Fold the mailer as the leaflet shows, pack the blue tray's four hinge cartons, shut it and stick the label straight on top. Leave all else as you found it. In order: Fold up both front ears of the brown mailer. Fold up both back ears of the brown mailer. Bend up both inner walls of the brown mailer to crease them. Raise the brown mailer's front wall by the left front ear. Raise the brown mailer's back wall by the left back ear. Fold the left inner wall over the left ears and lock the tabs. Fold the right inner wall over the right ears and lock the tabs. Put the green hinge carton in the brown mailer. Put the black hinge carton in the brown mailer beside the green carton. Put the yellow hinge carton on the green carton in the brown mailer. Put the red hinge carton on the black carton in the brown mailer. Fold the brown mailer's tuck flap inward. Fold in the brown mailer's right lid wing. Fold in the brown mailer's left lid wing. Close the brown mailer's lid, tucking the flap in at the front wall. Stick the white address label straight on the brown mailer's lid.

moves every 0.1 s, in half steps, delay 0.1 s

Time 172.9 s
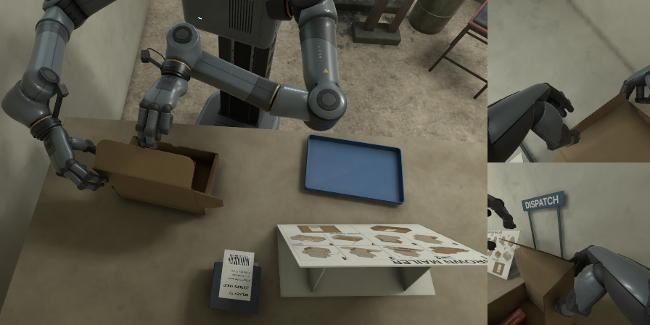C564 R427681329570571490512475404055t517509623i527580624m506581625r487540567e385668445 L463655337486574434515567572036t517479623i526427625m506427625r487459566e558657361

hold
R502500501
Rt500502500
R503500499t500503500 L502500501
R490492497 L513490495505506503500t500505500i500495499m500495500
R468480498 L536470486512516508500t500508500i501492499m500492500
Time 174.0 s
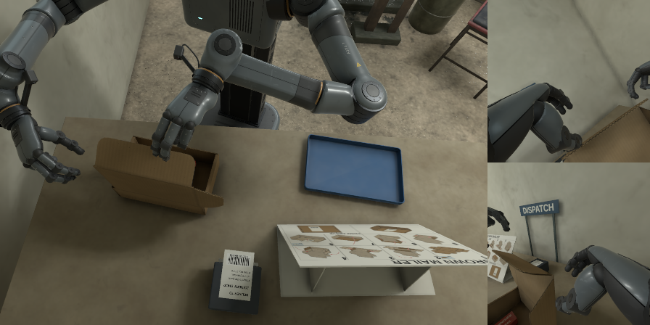C564 R415670329568572487510473404050t517514623i527580624m506580625r487540567e384663445 L474649328463580453526557578052t517487623i527419624m506419625r487459566e581657366

R514448518483522525500t500507499i500496500m500496499r500500499 L543526430522526515500
R524442520484522524500t500498500i500499500m500499500r500500501 L541542424522526515500
R532444522484522524500 L540554422522526515500
R540450519484522524500i500501500 L537564427522526515500
R546456520482522523500m500501500 L535570432522526515500
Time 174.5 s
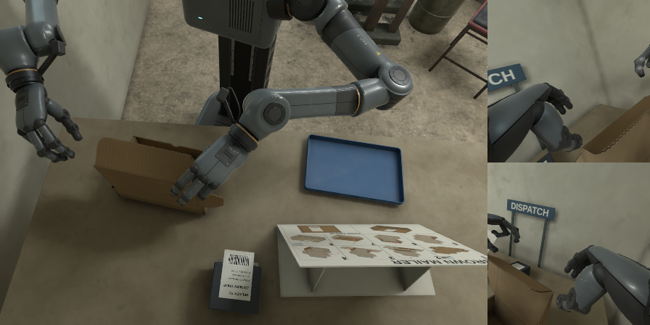C564 R421655334542582462497459409045t517516623i526578625m506578624r487540567e378651458 L485660308443581484541544580052t517487623i527419624m506419625r487459566e599655377

R552466521482522523500 L530574441522524515500
R554476521483522521500 L524572450520522514500e489500490
R557486521483520521500 L516572461518522513500e476532486
R563494521483522521500 L503576479518524513500e466560488
R569500522482524523500 L495566496515522510500e465558490
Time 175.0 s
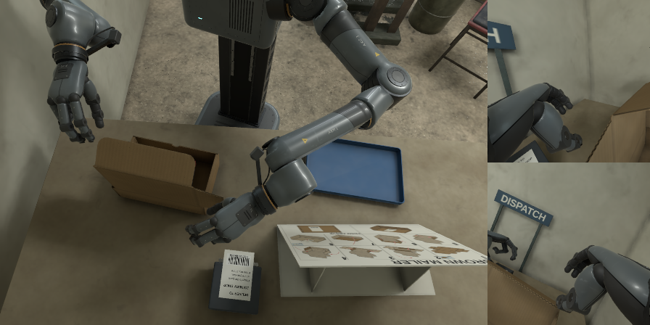C564 R435649339516581443490444418046t517516623i526578625m506579624r487540567e379657455 L489679297432573513553536577052t517487623i527419624m506419625r487459566e595659375

R573508524482524523500 L496538503508514506500e481532498
R575518525482522523500 Le494508499
R576528521482522523500
R564530515486520520500
R535518506493512510500
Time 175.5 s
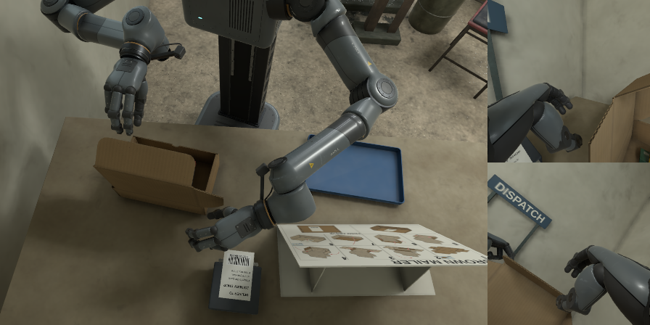C564 R452654344490572431486431429046t517516623i526578625m506579624r487540567e386666442 L489684297431570519557535574052t517487623i527419624m506419625r487459566e593664375

R509506500
R497500501500500500500 L496498503
L496498503
hold
hold
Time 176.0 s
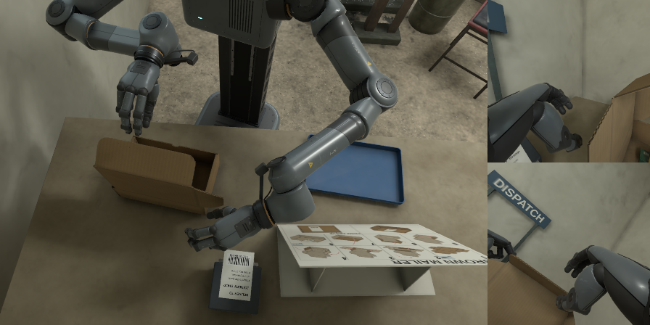C564 R454655345485570430485429431046t517516623i526578625m506579624r487540567e390669436 L489684297432570519557535574052t517487623i527419624m506419625r487459566e593663375

L503500499
R503500499 L504498500
hold
hold
hold
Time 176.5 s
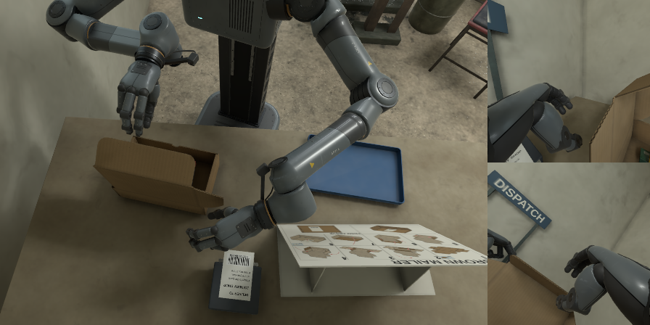C564 R454655344485570430485429431046t517516623i526578625m506579624r487540567e390669436 L489684297431570519557535574052t517487623i527419624m506419625r487459566e593663375

R498516481
R494532462
R492538452
R492534456e505504494
R495520473
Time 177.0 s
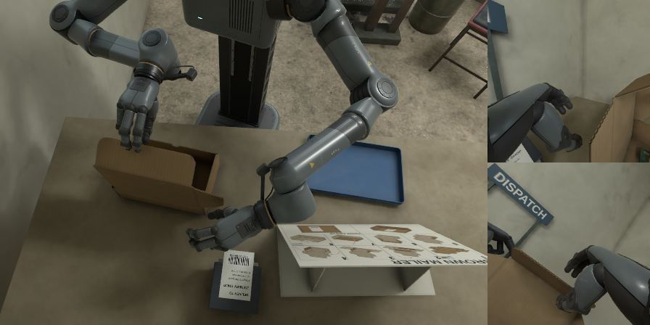C564 R453662335485571431485429431046t517516623i526578625m506579624r487540567e391671435 L489684297431570519557535574052t517487623i527419624m506419625r487459566e593663375

hold
hold
R499500502t500503500i500498500m500497500
Rt500505500i500495500m500495500
hold
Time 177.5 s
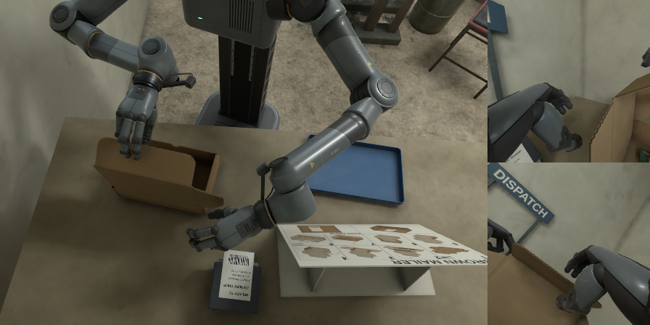C564 R453663334485570430485429431044t517517623i526577625m506577624r487540567e392671435 L489684297431570519557535574052t517487623i527419624m506419625r487459566e593663375

Rt500504500i500495500m500495500
Rt500504500i500496500m500495500
Ri500496500m500495500
Rt500503500i500496500m500495500
Rt500504500i500496500m500495500
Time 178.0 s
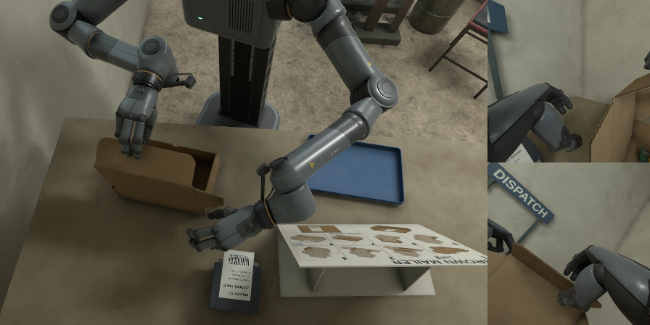C564 R453663334485570430485429431030t517523623i526570624m506569624r487540567e391671435 L489684297431570519557535574052t517487623i527419624m506419625r487459566e593664375

Ri500496500m500495500
Rt500504500i500496500m500495500
Rt500504500i500496500m500495500
Rt500504500i500496500m500495500
Rt500504500i500495500m500495500
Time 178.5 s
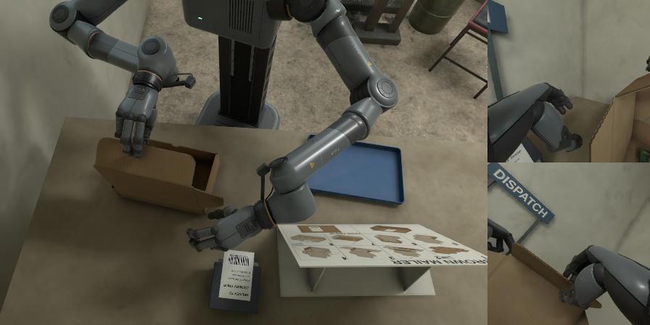C564 R453663334485570430485429431019t517528623i525564625m506562624r487540567e391671435 L489684297431570519557535574052t517487623i527419624m506419625r487459566e593664375

Rt500504500i500495500m500495500
Rt500504500i500495500m500495500
Rt500504500i500495500m500495500
Rt500504500i500495500m500495500
Rt500504500i500495500m500498500
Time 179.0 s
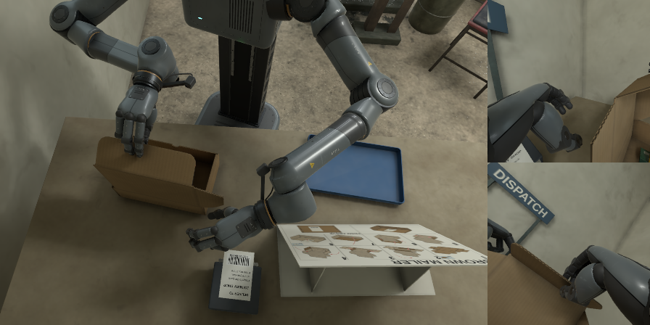C564 R453663334485570430485429431006t517533624i524557625m506555625r487540567e391671435 L489684297431570519557535574052t517487623i527419624m506419625r487459566e593664375

Rt500505500i500495500m500501500
Rt500503500
R500500500t500505498i500497498m500496498r500500499
Rt501511496i500494497m500492497r500500497
R499500497497500501500t502516494i499492496m500490496
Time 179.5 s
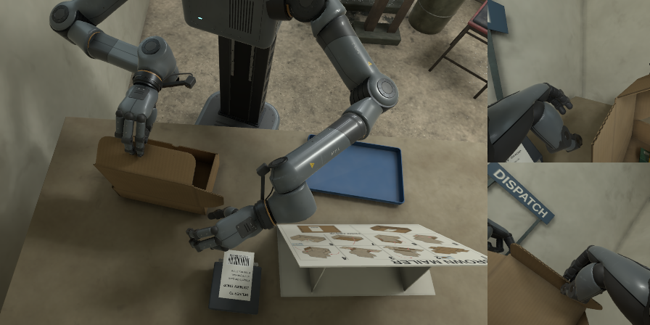C564 R453663334485570430485429431000t517537623i524553624m506553624r487540566e391671435 L489684297431570519557535574052t517487623i527419624m506419625r487459566e593664375

R497504488488500503500m500492497r500500497
R494510480478500505500t502516494r500500497
R497522488468500507500m500492496r500500497
R500530500463500507500r500500497
R501536507463500507500i499492497r500500497e504532524 L501500507
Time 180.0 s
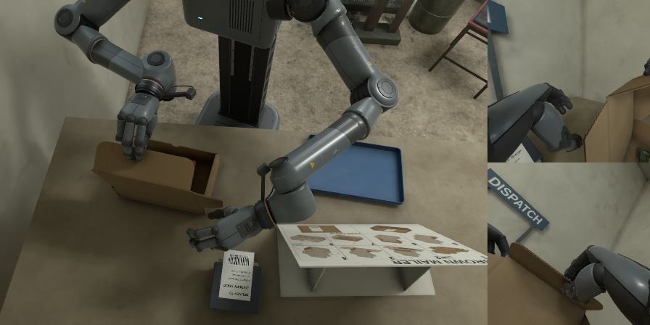C564 R452665332482553417489415449000t517538623i524553624m506552624r487540561e393677438 L489684297431570519557535574052t517487623i527419624m506419625r487459566e593664375

R500536504463500509500e505526518 L504498515
R500532500468500507500r500501497e508522511 L506498520
R499528497473498505500e509516504 L506496525
R500524496478498505500 L509494533
R500522496482500505500t502515495r500501499 L508494539
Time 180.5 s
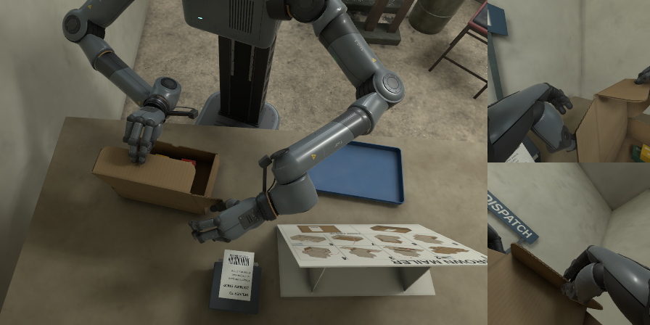C564 R452671332480526405495403475000t517538623i524553624m506553624r487541558e394681441 L491683304432570519557535574051t516487623i527419624m506419625r487459566e598661378

R500514496490500502500 L503492544505496498500
L495494547508492497500t501502500
L483494545510492498500
L472496540510492498500t503502501i500501501m500501500
R500500500512500497500 L466498530510490498500
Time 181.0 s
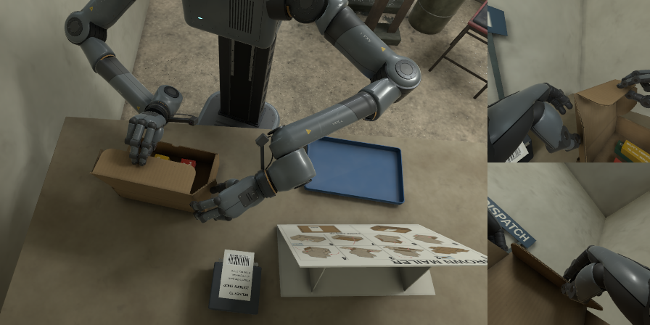C564 R452672332480521404496402480000t517537623i524553624m506552624r487542557e395682440 L489682315432571519553529580050t515486623i527419624m506419625r487459566e604654381

R500494500523500493500 L460502523512490499500t502498500i500503500m500503500
R500488500530500492500 L458502518512490499500t502496500i500502500m500502500e483508485
R499482497532500493500 L460502514510490498500t502489499i500506499m500504499r500500498
R496480494534500494500e492478489 L461504508510492498500t502484497i499509499m500506498r500500497
R497480492535500492500t502512496i500495498m500494497r500501499e494476484 L463506502510492498500t502484497i499510499m500506498
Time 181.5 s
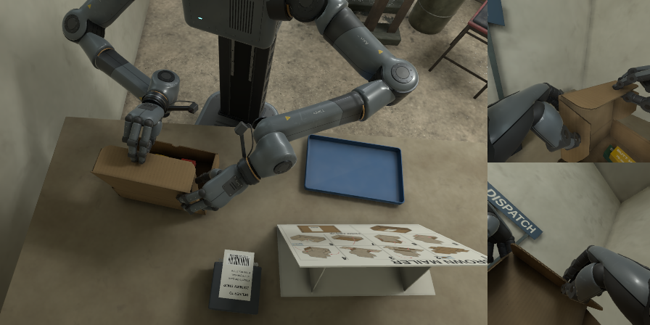C564 R452669332481545413491411456000t516537623i524552624m506552624r487542557e393680440 L480682318432570519545520587042t516480623i527420624m506424624r487459565e600656379

R497480492532500493500t501504499i500498499m500498499r500501500e496476480 L469506496508490497500t502485497i499511499m500507499r500500497
R497482492529500494500t500499500i500501500m500501500r500499500e499478479 L474506494508490497500i499511499m500505500r500500497
R498480495525500494500t500499500i500501500m500502500r500499501e499476479 L479504492508492497500t502491499i499510499m500506500
R500482496520500496500t500498500i500502500m500502500 L484504492507494499500t501493499i499509499m500505500r500500497
R500484500514500498500t500498500i500503500m500503500 Lt501492499m500505499
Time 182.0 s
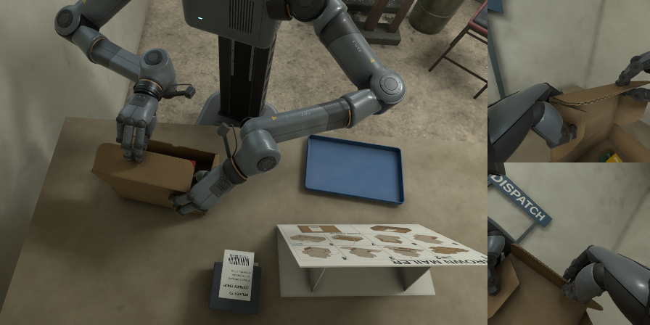C564 R452664331484566426487425435003t516535624i524554624m506554624r487542557e393673435 L474684317432570520539512591018t516468621i525433623m506433623r487459561e595661375

R502482505510500498500t500495500i501508500m500507500r500500501 Lt501492498i500505499m500505499r500499497
R502476514508500497500t500490500i501513500m500513500r500499505 Lt501492498i500504499m500504499
R504470524510500498500t500486500i501515500m500516500r500498506 L498500499t500497500i500502500m500501500
R508462535510500498500t500490500i501512501r500499506 L500500500t500501500i500500501m500499500r500501501
R510460540508500497500r500500505 Lt500503500i500498500m500497500
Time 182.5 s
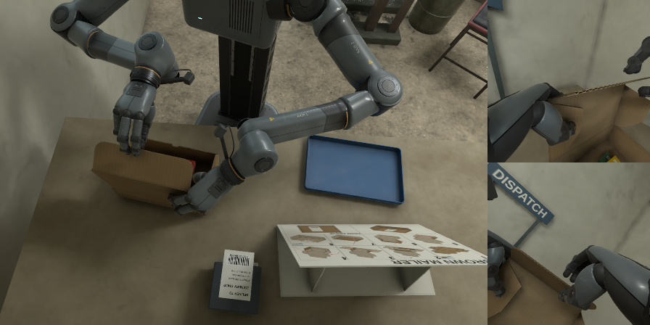C564 R453659335486572432485431429028t516524624i525568624m506569624r487540562e392671434 L474684317432570520538512592010t516464621i525436623m506438622r487458558e595661375

R507474528i500503500 L505498503497502501500t500503500i500497500m500496500
Rr500500502 L509496504496504500500t500503500m500496500
L513496504493508501500t500502500i500497500m500496501
L519494507490510502500t500507501i501494500m500494501r500500502
L526494506489510504500t500517502i501486501m500488502r500500504
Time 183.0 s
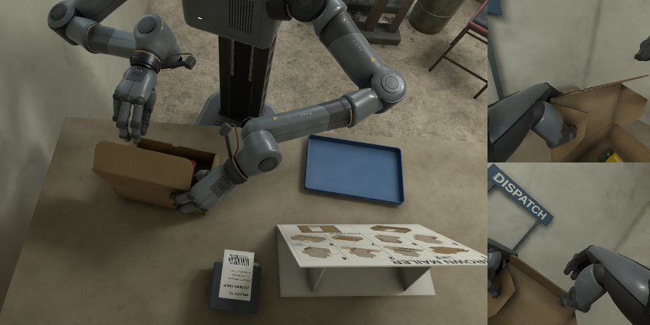C564 R454655339486574434485433427036t516520624i526573624m506573624r487540566e392669433 L477683318432571519543517589025t516471622i526429624m506431623r487460559e598659377

L529494505491510505500t501520502i501485501m500489502r500500506
L529494499492510503500t501519500m500492501r500500505
L528496493490508502500t501513500i500499500m500496501r500500504
L518496495t500501500
Lt500495500
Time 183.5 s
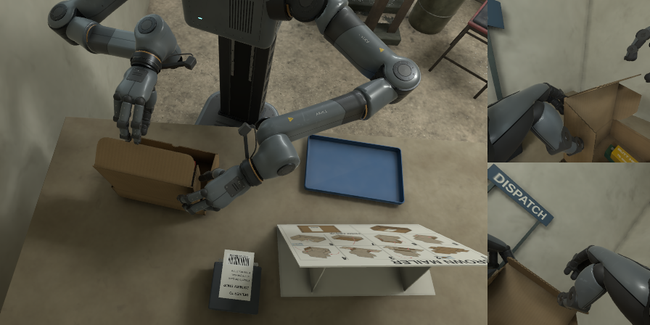C564 R454655339486574434485433427036t516520624i526573624m506573624r487540566e392669433 L484682318431570519548525584059t517494623i527418625m506419625r487460566e603653380

hold
R497498501 L497500501500502500500
Lt500497500
Lt500497501
hold
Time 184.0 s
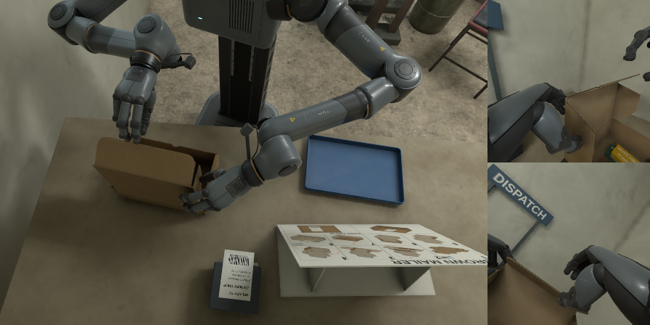C564 R454654339487574434485433427036t516520624i526573624m506573624r487540566e392669433 L484682318432570519549525583053t517488623i527419625m506419625r487460566e603653380

hold
Lt500498500
R495500502503500499500t500497500i500503500m500503500e494490504
R470490508508492493500t500492500i501508500m500509500
R444480511512482484500m500508500 L500500500
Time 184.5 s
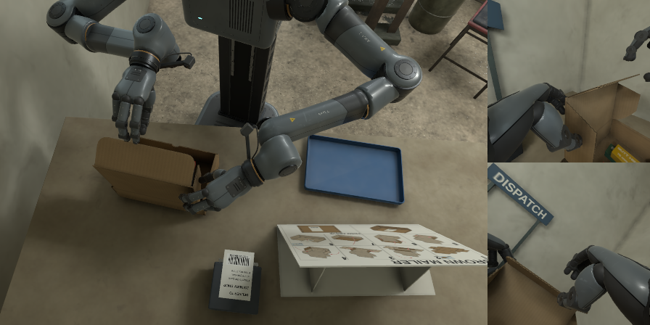C564 R451654340489576436485435425041t516518624i526576625m506576624r487540566e389667436 L484682318432570519549525583051t517487624i527419625m506419625r487460566e603653380

R430482511515478478500 L497500501
R432488507516478476500 L497500501t500501500
R438494499516478476500
R442500492516478476500 L503500499
R444508491514476476500 L503500499
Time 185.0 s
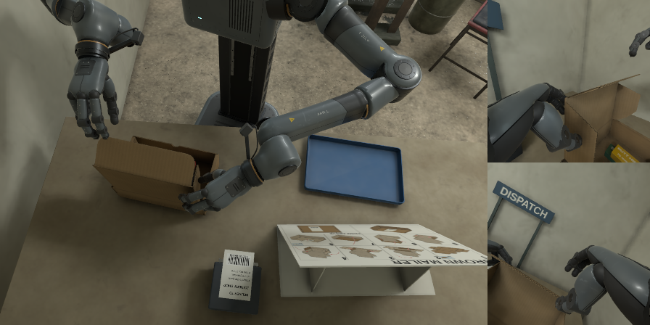C564 R435651341518584449490450414052t516513624i527581624m506581624r487540566e380660455 L484682318432570519549525583052t517487624i527419625m506419625r487460566e603653380

R445514489514478476500
R447518486514478476500
R451524481514478476500
R457530479514480476500
R462534477515480474500
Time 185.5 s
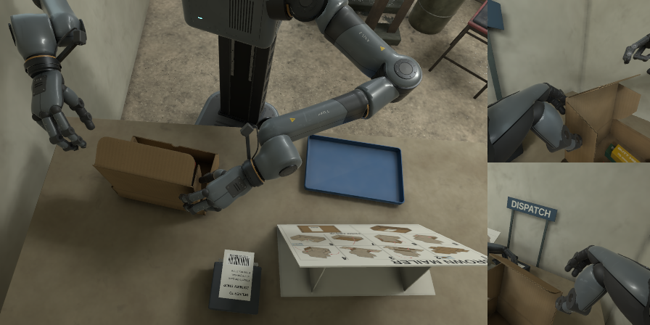C564 R424656338544582464498461408052t516513624i527581624m506581624r487540566e378656460 L484682318432570519549525583052t517487624i527419625m506419625r487460566e603653380

R466538475515478474500
R470544470514478476500
R475556468516478476500
R486562469515480478500
R516566481509488486500e518524467
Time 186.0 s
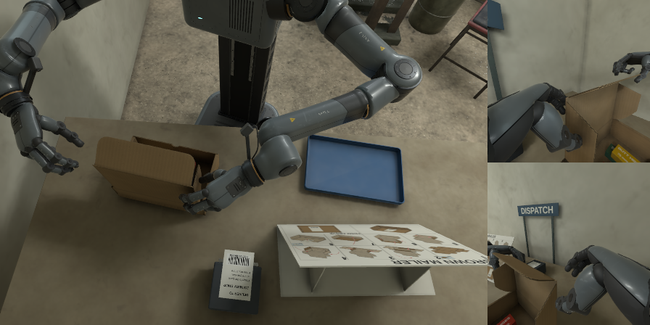C564 R416669330569572488510474404052t516513624i527581624m506581624r487540566e384665446 L484682318432570519549525583052t517488624i527419625m506419625r487460566e603653380

R546564493502494496500
R559548502495494502500 L498498504495506502500
R557532505489492504500 L494496504490510502500t500500499
R536518513488494503500 L497500510488506503500
R516512523486498502500t501500500 L503502521485502504500
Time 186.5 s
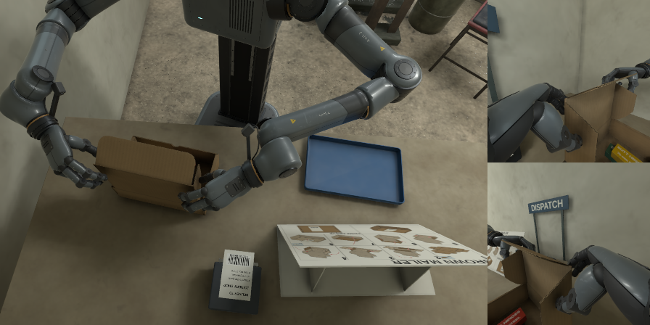C564 R428681330570571489516470406052t516513624i527581624m506581624r487540566e386671446 L483682318432571518553531579053t516488623i527419625m506419625r487460566e603653380

R507508537480500504500 L507506537482502505500t501499500
R510508545478500505500 L509510546478502505500
R511510543473500505500 L510512549475500506500t500500501
R510510540471500506500 L507510546472500507500
R508512539473500505500 L507512541472500507500
